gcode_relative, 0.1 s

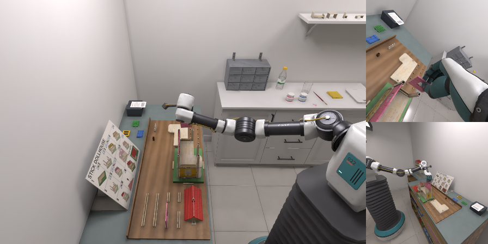R 437 -687 305, -12 -4 -99, -26 -96 7, 0, tips 17 42 122, 21 58 122, 5 56 121, -12 67 122, -28 69 110. Base. Camera 790 281 1119, -26 -73 -63, -94 33 0

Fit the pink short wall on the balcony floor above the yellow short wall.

G91 G1 X0.0 Y0.0 Z-1.3 A2.7 B-0.9 C-0.1 S0.0
